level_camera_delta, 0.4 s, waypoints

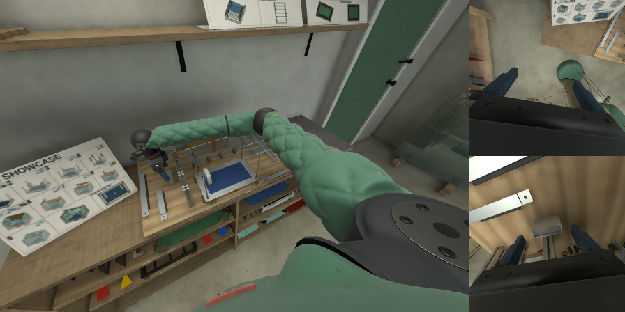R -333 592 508, 13 99 5, -38 0 92, 90. L -728 105 35, 0 100 0, 89 0 45, 110. Base. Head -27 43. Camera 1539, 0 69 72, 100 -1 0

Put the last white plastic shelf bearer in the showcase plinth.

R504531502 L500500500 B500500500 E501500
